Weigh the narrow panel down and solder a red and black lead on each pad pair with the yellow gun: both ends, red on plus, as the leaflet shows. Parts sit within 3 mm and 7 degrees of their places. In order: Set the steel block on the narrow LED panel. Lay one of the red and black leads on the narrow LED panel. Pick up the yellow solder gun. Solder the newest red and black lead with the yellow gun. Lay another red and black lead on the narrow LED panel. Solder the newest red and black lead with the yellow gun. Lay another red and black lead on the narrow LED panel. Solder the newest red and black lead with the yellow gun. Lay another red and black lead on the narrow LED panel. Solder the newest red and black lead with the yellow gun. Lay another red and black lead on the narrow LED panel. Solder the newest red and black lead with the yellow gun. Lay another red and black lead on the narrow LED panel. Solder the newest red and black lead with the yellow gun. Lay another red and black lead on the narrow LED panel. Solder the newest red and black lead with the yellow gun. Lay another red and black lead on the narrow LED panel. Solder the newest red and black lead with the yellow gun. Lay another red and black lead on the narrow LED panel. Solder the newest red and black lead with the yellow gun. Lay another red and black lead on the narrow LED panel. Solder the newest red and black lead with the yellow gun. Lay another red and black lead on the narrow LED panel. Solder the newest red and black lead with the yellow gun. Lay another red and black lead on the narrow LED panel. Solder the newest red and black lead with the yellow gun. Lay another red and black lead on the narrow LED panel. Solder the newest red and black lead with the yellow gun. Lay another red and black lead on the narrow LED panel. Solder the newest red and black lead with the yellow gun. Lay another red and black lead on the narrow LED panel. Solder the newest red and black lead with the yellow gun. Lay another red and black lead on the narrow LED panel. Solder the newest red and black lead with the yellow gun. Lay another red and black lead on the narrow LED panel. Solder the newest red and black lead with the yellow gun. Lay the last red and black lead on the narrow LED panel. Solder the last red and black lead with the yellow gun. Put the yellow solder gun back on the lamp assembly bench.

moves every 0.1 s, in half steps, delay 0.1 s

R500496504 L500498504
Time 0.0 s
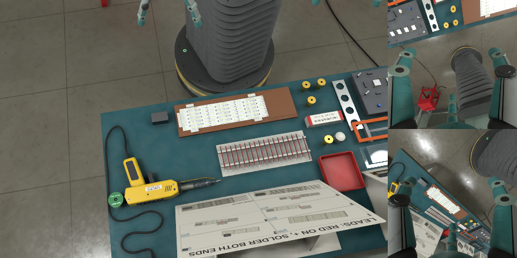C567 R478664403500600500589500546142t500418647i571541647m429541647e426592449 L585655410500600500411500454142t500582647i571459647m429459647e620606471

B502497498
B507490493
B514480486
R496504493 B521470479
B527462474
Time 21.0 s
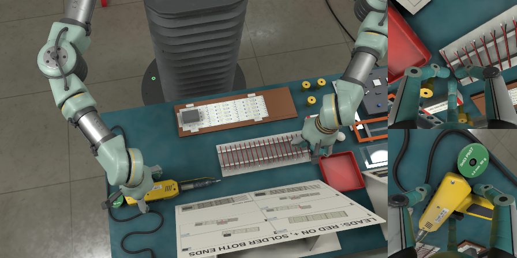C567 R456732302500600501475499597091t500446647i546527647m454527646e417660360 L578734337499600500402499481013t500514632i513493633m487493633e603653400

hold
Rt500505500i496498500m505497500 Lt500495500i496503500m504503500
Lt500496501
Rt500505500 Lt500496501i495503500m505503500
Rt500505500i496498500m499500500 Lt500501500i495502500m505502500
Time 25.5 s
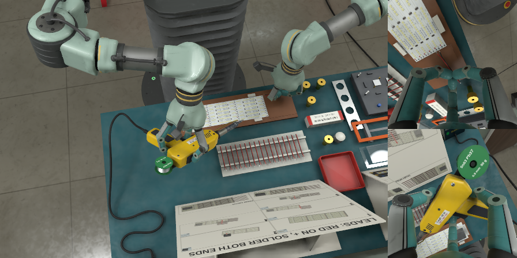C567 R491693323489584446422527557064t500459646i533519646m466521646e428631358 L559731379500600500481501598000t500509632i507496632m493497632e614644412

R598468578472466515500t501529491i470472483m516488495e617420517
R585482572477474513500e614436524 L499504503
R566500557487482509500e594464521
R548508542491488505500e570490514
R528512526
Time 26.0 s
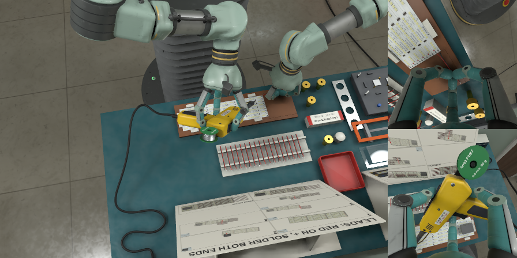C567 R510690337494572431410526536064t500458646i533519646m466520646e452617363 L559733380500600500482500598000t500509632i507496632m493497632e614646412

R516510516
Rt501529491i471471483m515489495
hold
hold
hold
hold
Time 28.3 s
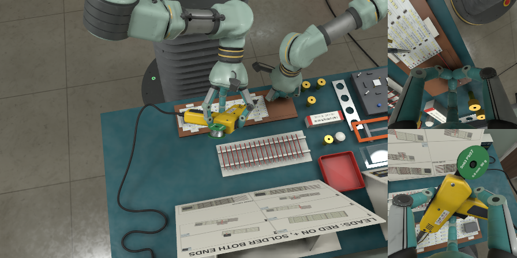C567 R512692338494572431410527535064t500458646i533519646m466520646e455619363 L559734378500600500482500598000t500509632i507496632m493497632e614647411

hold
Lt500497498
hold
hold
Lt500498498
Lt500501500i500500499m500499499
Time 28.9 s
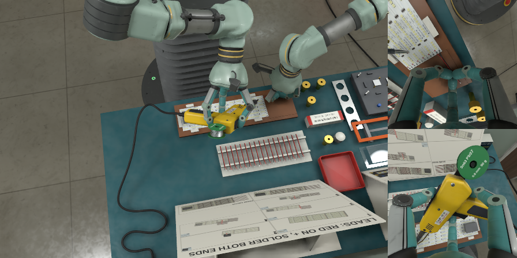C567 R512692338494572431410527535064t500458646i533519646m466520646e455619363 L559735379500600500482500598000t500509632i507496632m493497632e614647411

Lt500505500i504497500m496497500
Lt500506501i506497501m494496501
Lm495497501
Lt500503501i505498501m496497501
R500496504 L498496501t500502501i503498501m497498501
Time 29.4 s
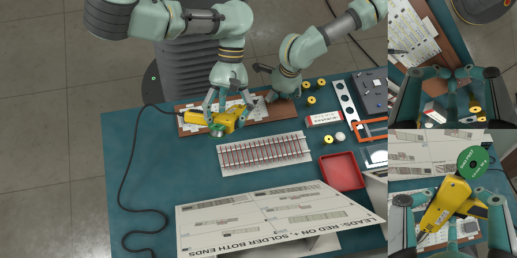C567 R512692338494572431410527535064t500458646i533519646m466520646e455619363 L559735379500600500482500598010t500514632i511494632m489494632e614647411

R504498507 L498492501i503498501
R509502513 L498488501498500505500m498499501
R513506520e527496508 L498484501497500515500i500499500m500501500
R515512524e534492511 L497484502495500528500t500499500i499501500m501501500
R514514522 L497484502494500538500
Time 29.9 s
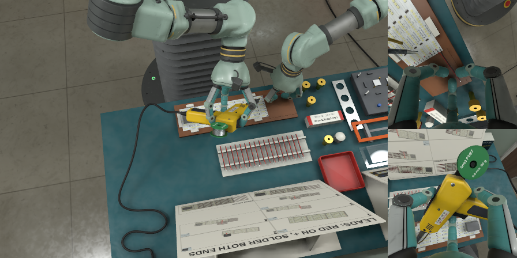C567 R514693340494572431410527535064t500458646i533519646m466520646e459618364 L559733378494600499482500598016t500516633i514492633m486492633e618647416

R511518517 L497484502491500542500
R506516510 L496484500491500537500
R501510506 L495488498492500527500
R497502504 L495492498497500515500
hold
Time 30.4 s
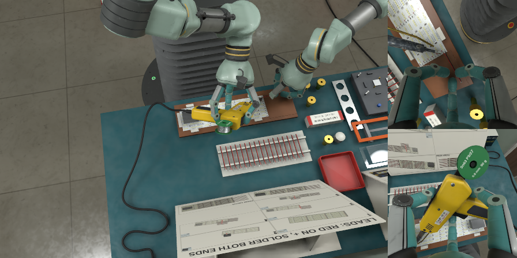C567 R517697343494572431410526535064t500458646i533519646m466520646e463620365 L557730378468594494482500598013t500515633i513493633m487493633e625651428

hold
hold
L499498503
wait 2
R497498502
R495500503
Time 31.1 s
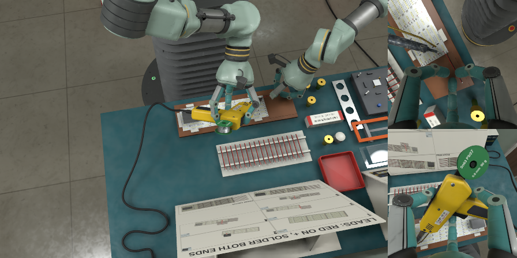C567 R517697343494572431410527535064t500458646i533519646m466520646e463620365 L557730378466594494482500598013t500515633i513493633m487493633e625651428

R495504503 L502494503499498498500
R497504502 L506488503501494497500
R496506500 L517482498503482498500
L524476489507466496500
R497494502 L528478468510446492500
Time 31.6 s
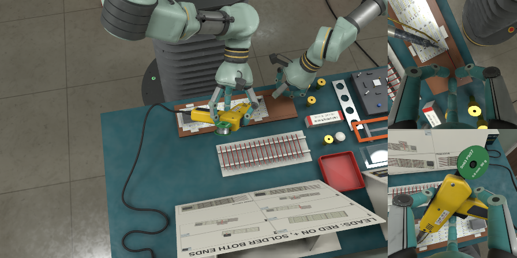C567 R516699343494572431410527535064t500458646i533519646m466520646e463621364 L560728377468595492472498596013t500515633i513493633m487493633e626650430

R498484505 L528480448515432490500
R498486508 L528486430517420489500
R497492511 L525490422518412488500
R497500511 L522494419517408486500
R498502508 L519494419517408486500
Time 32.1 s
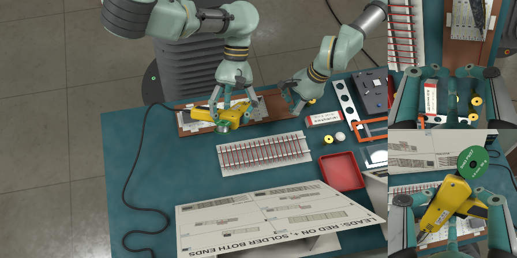C567 R516698344494572431410527535064t500458646i533519646m466520646e463620365 L567726362483598490421492561013t500515633i513493633m487493633e621649420

R497504504 L518496417517408486500
R496502500 L518496417517410486500
R497494502 L516500418516418487500
R497484502 L513500424512430489500
R497472499 L508506436510448492500
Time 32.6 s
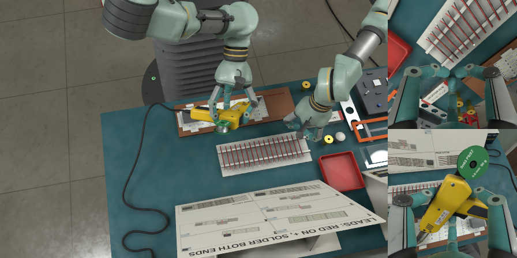C567 R516698344494572431410527535064t500458646i533519646m466520646e463620365 L572726343497600497400497497013t500515633i513493633m487493633e607649404

R493468492 L503508452506466494500
R487470477 L498512471503482496500
R482476464 L494512490
R480484461t501529491i472471483m516490495 L495508498
R483492466
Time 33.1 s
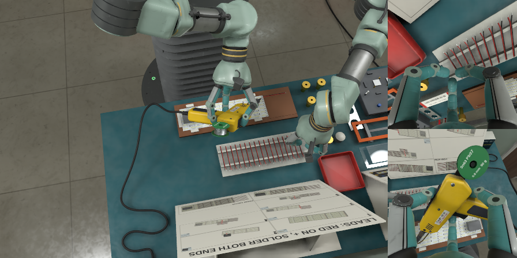C567 R514693338494572431410526535064t500458646i533519646m466520646e458617364 L572729336500600500402500481013t500515633i513493633m487493633e601651398

R488496479
hold
hold
hold
L499504503
L498514501500502500500
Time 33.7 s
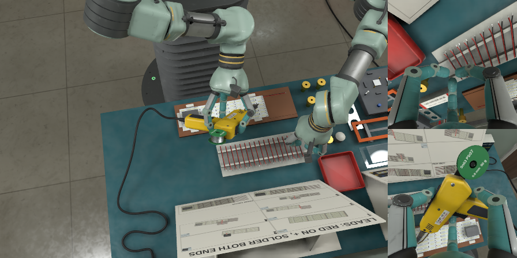C567 R513693335494572431410526535064t500458646i533519646m466520646e456617363 L572729336500600500402500481013t500515633i513493633m487493633e601651398

L498518501
L498516501
L499510503
L497508504
L500504504
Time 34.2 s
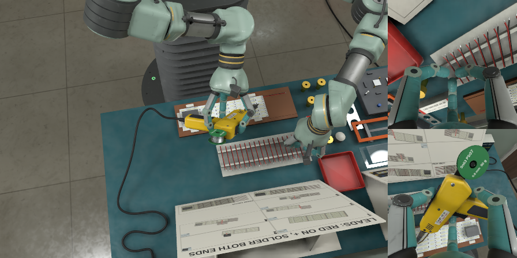C567 R513693335494572431410527535064t500458646i533519646m466520646e456617363 L572733336500600500402500482013t500515633i513493633m487493633e600653398

L502502503
L505502504
L505502504t500497501i496502500m504502500
R498496501 Lt500496501i495502500m505502500
Lt500496501i495502500m505502500
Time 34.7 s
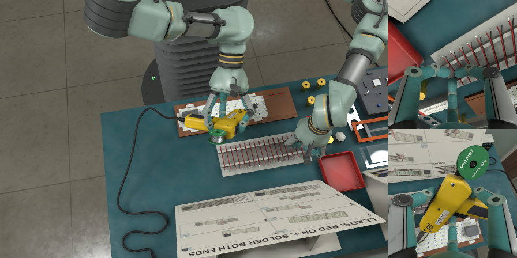C567 R513693335494572431410527535064t500458646i533519646m466520646e456617363 L573734336500600500402500482009t500512632i511494633m489494633e601654398

L499500503t500496501i495503500m505503500
Lt500501500i495503500m505503500
Lt500499499i499501499m501501499
Lt500497498i497502497m503503497
Lt500495497i496503495m504503495
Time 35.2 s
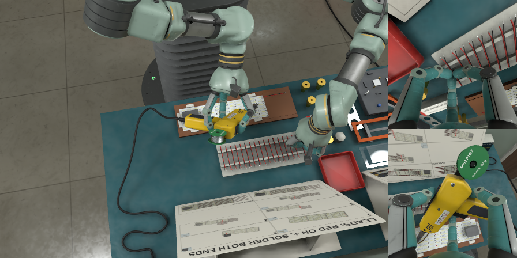C567 R513693335494572431410527535064t500458646i533519646m466520646e456617363 L573734336500600500402500482002t500510633i507495633m493495633e601654398

Lm504503496
L499494503500502500500
L498486505500508500500
L493472516500524500500
L486460528500544500500
L476462552500568500500
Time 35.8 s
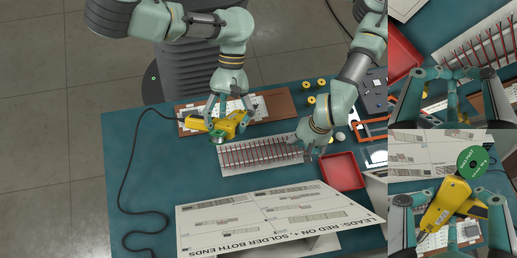C567 R513693335494572431410526535064t500458646i533519646m466520646e456617363 L573731337500600500400500491000t500509632i507496632m493496632e603651400

L466470571500586500500
L461482586502600499500
L460490589502604499500
L459496591502606499500
L459498591500606500500
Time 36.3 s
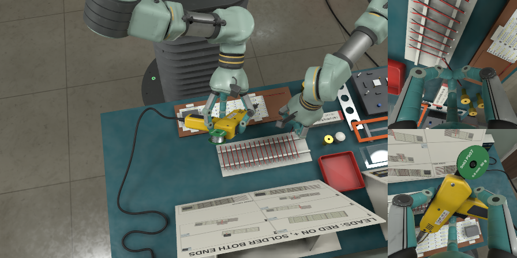C567 R513693335494572431410527535064t500458646i533519646m466520646e456617363 L566727354500600500419500559000t500508632i507496632m493496632e609644406

L459502591500600500500
L462506588503588501500
L465514574503566501500
L473522554501544502500
L483524532500522500500
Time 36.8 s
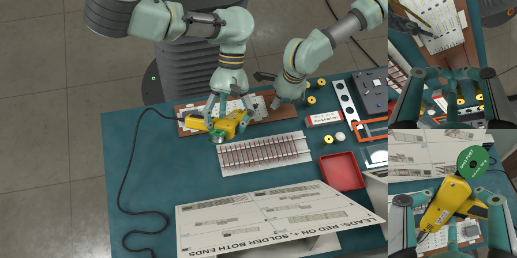C567 R513693335494572431410527535064t500458646i533519646m466520646e456617363 L558729373500600500475500597000t500508632i507496632m493496632e612643409

L493522516
L496516505
L497514504
L498510501500500500500
L498508501
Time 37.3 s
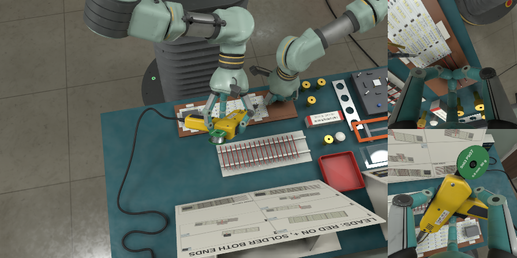C567 R513693335494572431410527535064t500458646i533519646m466520646e456617363 L557734375500600500481500598000t500508632i507496632m493496632e611646408

Lt500500499i498501498m501501498
Lt500503500i502498500m497499500
Lt500506501i505496501m494497501
Lt500506501
Lt500505502i505497501m495497501
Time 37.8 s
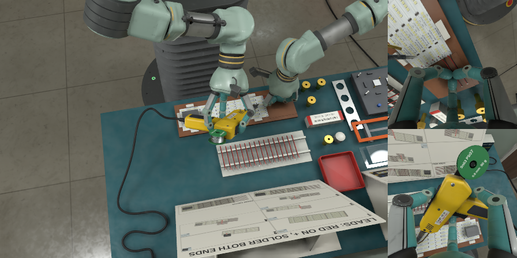C567 R513693335494572431410527535064t500458646i533519646m466520646e456617363 L557735375500600500481500598006t500511631i510494632m490495632e611646408

Lt500504502
R501496506 L497494504t500504502i503499501
R506498510 L499488503i502499501m498499501
R511500517 L502486503499500510500t500504502m499499501
R516502521 L504484503495500521500t500502501i499500500m501500500
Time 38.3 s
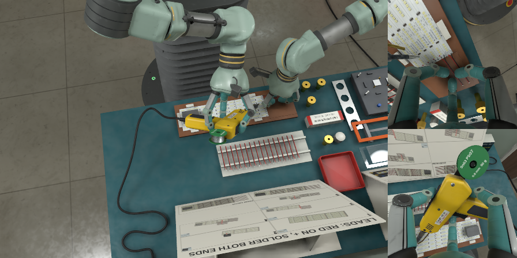C567 R514694336494572431410527535064t500458646i533519646m466520646e457618364 L557734375500600500481500598015t500516633i514492633m486492633e612646409

R517506523 L506484503493500533500t500499500
R516512521 L508484502491500542500
R510514515 L508486502491500542500t500498499
R505510509 L507486501492500534500
R499504503 L502490499495500521500
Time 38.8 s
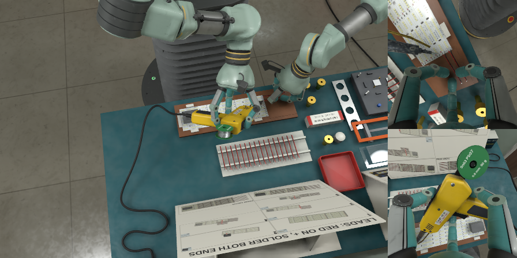C567 R518697340494572431410526535064t500458646i533519646m466520646e462620364 L558731375473596495481500598014t500515633i513492633m487492633e623650424

R497500502
L497496502499500503500
hold
hold
R497496504
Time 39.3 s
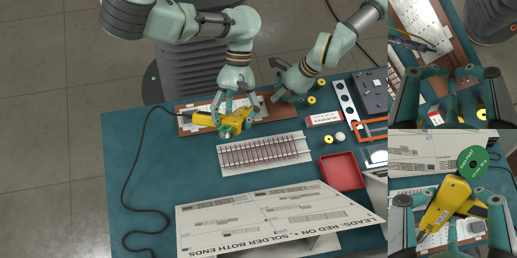C567 R517697340494572431410527535064t500458646i533519646m466520646e462620364 L558730375466594494481500598014t500515632i513492633m487492633e624651426

R497498502 L498496501
R497502502 L501494502500498500500
R497504502 L505490502502494499500
R497506502 L515482498503482498500
R496502500 L522476490506468494500
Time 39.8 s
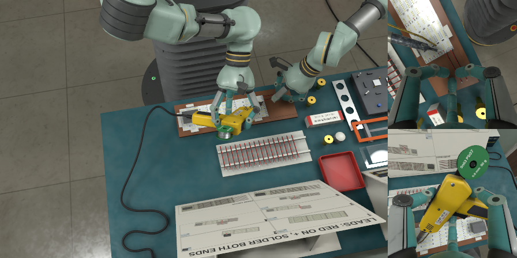C567 R517698340494572431410527535064t500458646i533519646m466520646e462621364 L559729375467594493479499598014t500515632i513492633m487492633e625650427

R497494502 L526476472511448491500e496480489
R497484504 L524480452515430490500
R498486508 L521486434517418489500
R497492511 L518490426518412488500
R497500511 L514494422518410488500
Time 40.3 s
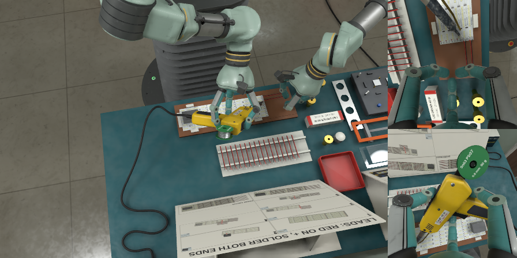C567 R517698340494572431410527535064t500458646i533519646m466520646e462620364 L565726365477597489436493576014t500515632i513492633m487492633e621647421

R498502508 L512494423517408486500
R496504505 L509496422517408486500
R495502503 L509498422517410486500
R497494502 L508500423517418489500
R499484503 L506502428515430490500
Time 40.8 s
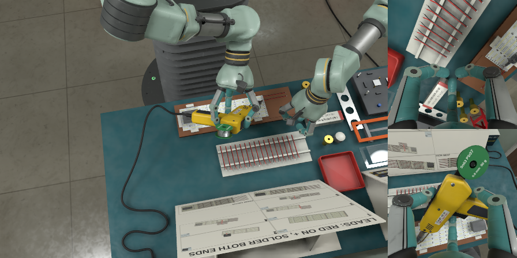C567 R517699341494572431410527535064t500458646i533519646m466520646e462621364 L568726347494600494401495514014t500515632i513492633m487492633e608647405

R497472499 L503506439510448492500
R493468492 L500508454505466493500
R487470477 L494510473503482496500
R481476465 L492510490
R480484461 L493506499
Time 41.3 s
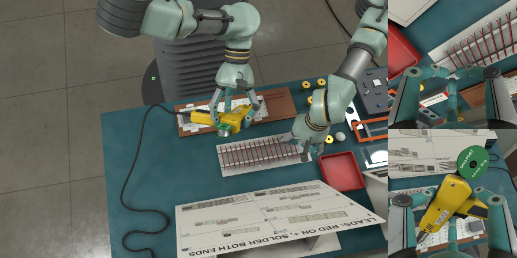C567 R516694338494572431410527535064t500458646i533519646m466520646e459618364 L569728335500600500402500481014t500515632i513492633m487492633e599649396

R481490465
R488496479
hold
hold
hold
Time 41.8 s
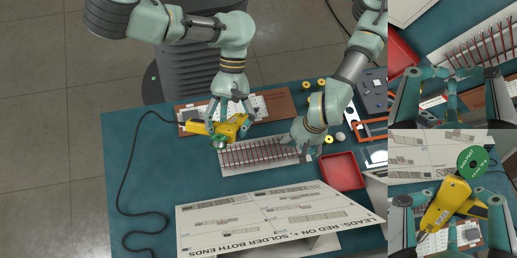C567 R513693332494572431410526535064t500458646i533519646m466520646e455618363 L568729335500600500402500481014t500515632i513492633m487492633e599649396

hold
L499506503
L499516503
L499520503
L498516501
L498512501
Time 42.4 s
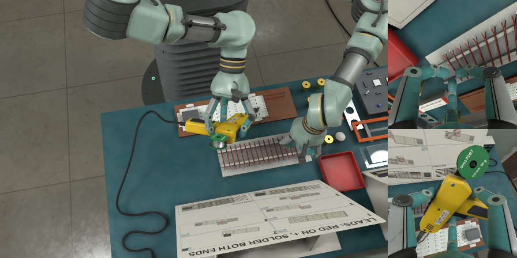C567 R513693332494572431410527535064t500458646i533519646m466520646e455618363 L569732335500600500402500481014t500515632i513492633m487492633e598651396

L499508503
L502504503
L505502504
L505502504
Lt500497501i496502500m503502500
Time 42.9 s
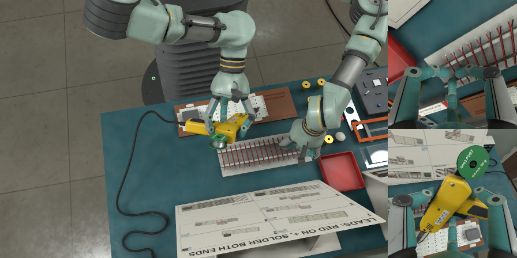C567 R513693332494572431410527535064t500458646i533519646m466520646e455618363 L569734335500600500402500481013t500514632i513492633m487492633e599652396

L502502503t500496501i496503500m504503500
Lt500496501i496503500m504503500
L499500503t500496501i496503500m504503500
Lt500501500i496503500m505503500
Li495503500
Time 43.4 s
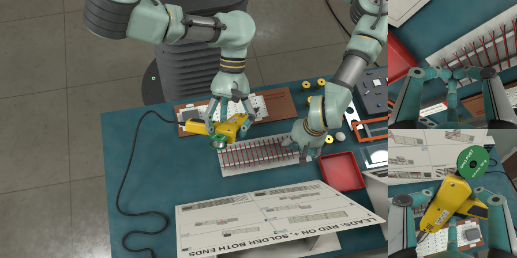C567 R513693332494572431410527535064t500458646i533519646m466520646e455618363 L570734335500600500402499481003t500510633i508495633m492495633e599652396

Lt500499499i499501499m501501499
Lt500495498i497502496m503502496
L497498504i496502496m504502496
L497492504499504498500
L498486505499508498500i496503497
L493472513500524500500
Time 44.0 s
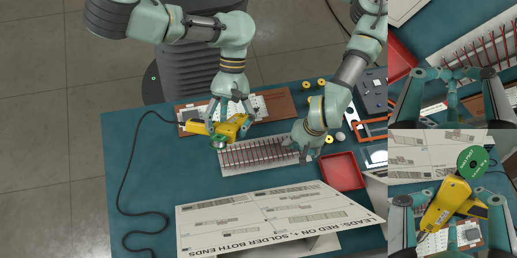C567 R513693332494572431410527535064t500458646i533519646m466520646e455618363 L570733336500600500402500483001t500509632i507496632m493496632e599652397

L490462524500544500500
R497494504 L480464547500568500500
L476472568502588499500
L469482581502600499500
L468488586502606499500
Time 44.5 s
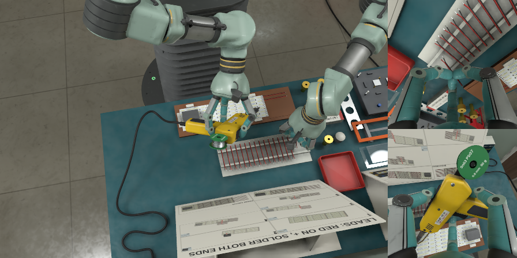C567 R513693332494572431410527535064t500458646i533519646m466520646e455618363 L567727344500600500404500529001t500509632i507496632m493496632e605645401

L468494586500606500500
L468498586500606500500
L468502586501598502500
L469508584503588501500
L474516569502566499500
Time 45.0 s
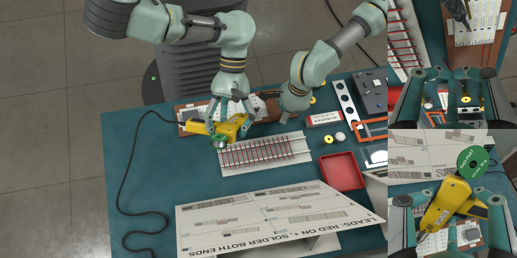C567 R513693332494572431410527535064t500458646i533519646m466520646e455618363 L560727364500600499455501589001t500509632i507496632m493496632e610641407

L480522550502546499500
L487524530500524500500
L493520513
L498516505
L499512503
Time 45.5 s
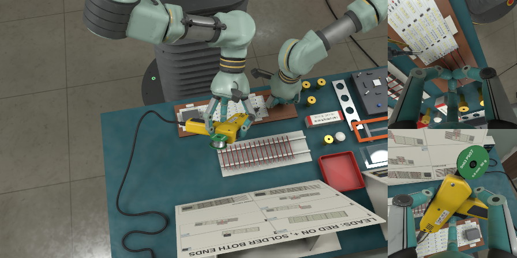C567 R513693332494572431410527535064t500458646i533519646m466520646e455618363 L557732372500600500482500598001t500509632i507496632m493496632e610643407

L497510504
L497506502t500497498
Lt500499499i498501498m502501498
L498500501t500503500i503499500m498499500
Lt500505500i506497500m495497500
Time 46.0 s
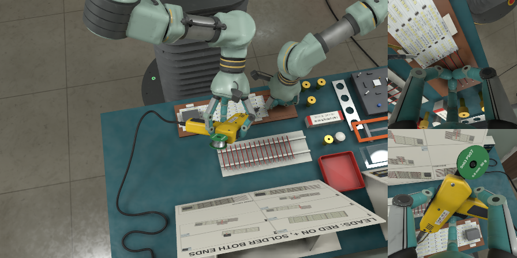C567 R513693332494572431410527535064t500458646i533519646m466520646e455618363 L557734372500600500481500598001t500509632i507496632m493496632e610644407

Lt500506501
Lt500506502m495497501
Li503498501m496498501
R501496506 L497494504t500505503m497498501
R506498510 L497490504501500502500
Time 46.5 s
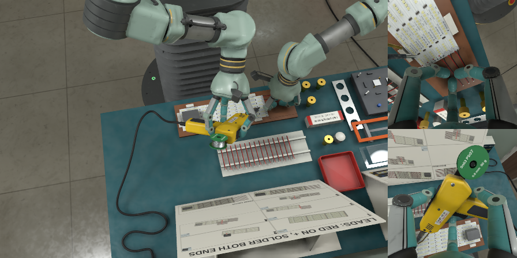C567 R513693332494572431410527535064t500458646i533519646m466520646e455618363 L557734372500600499481501598012t500513631i512493632m487493632e610644407

R511500517 L499486503499500510500t500504503
R516502521 L504486503495500521500i500501500m501500500
R517508523 L508484502493500533500t500499500i499501500m501501500
R516512521 L508484502491500542500t500498499
R510512515 L508484502491500542500
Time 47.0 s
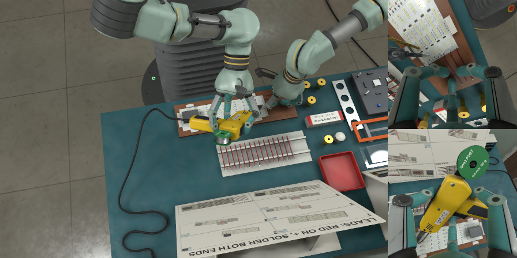C567 R517695336494572431410527535064t500458646i533519646m466520646e460619364 L558732372485599497482500598015t500517634i513493633m487492633e618646416

R505510509 L505486502493500533500t500498499
L502490499495500521500
hold
hold
hold
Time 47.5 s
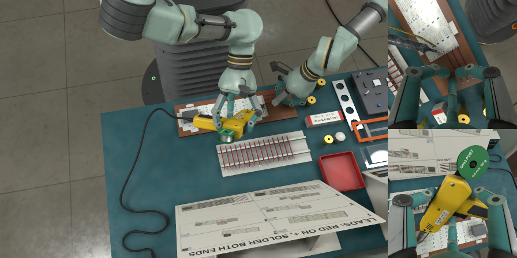C567 R518697337494572431410527535064t500458646i533519646m466520646e461621364 L558730372467594494482500598013t500514633i512493633m487493633e623650424

hold
R498498501
R500500500 L499496503
R499504498 L502494503500498500500
R498504501 L506488503502494499500
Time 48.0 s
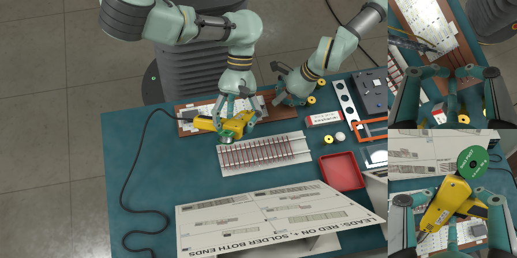C567 R518698337494572431410527535064t500458646i533519646m466520646e462621364 L559730372466594494481500598013t500514633i512493633m487493633e623649424

R497506502 L513482499503482498500
R497502502 L519476494506466494500
R497494502 L520478475511446491500
R497484504 L519480455515432490500
R498486508 L514484438517420489500
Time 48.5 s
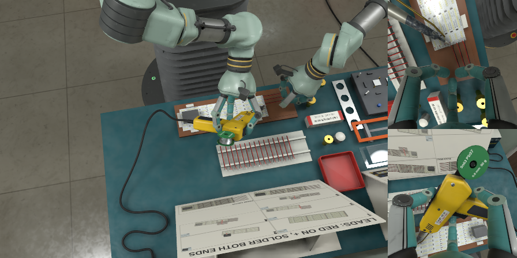C567 R518698337494572431410527535064t500458646i533519646m466520646e461622364 L563726368473596491453495588013t500514633i512493633m487493633e623647424

R495492512 L510488428517412486500e461484437
R495500512 L507494425517408486500
R497502506 L504496425517408486500
R497506504 L502498426518408488500
R496504500 L502496426518410488500
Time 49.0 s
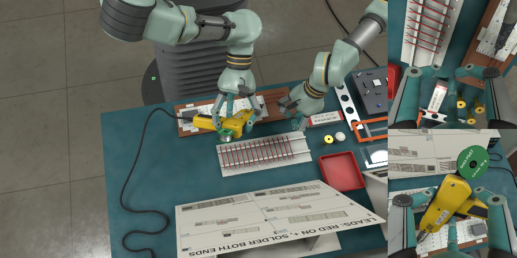C567 R518699338494572431410527535064t500458646i533519646m466520646e462621364 L566725351490599492407493535013t500514633i512493633m487493633e612645409

R497494502 L501498428517418489500
R497482504 L499502432512430489500
R497470499 L495506446509448491500
R493468492 L493510458506466494500
R486470478 L492510477503482496500
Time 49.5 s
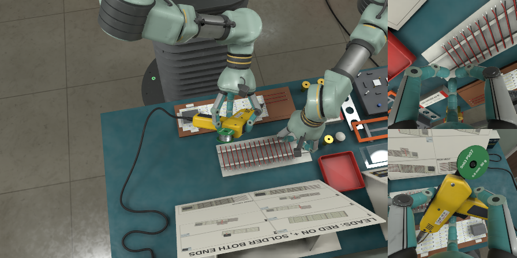C567 R517696337494572431410526535064t500458646i533519646m466520646e461619364 L566727336499600500401499485013t500514633i512493633m487493633e598646396

R481476465 L492510490
R479484462
R482492467
R488496482 L497498502
hold
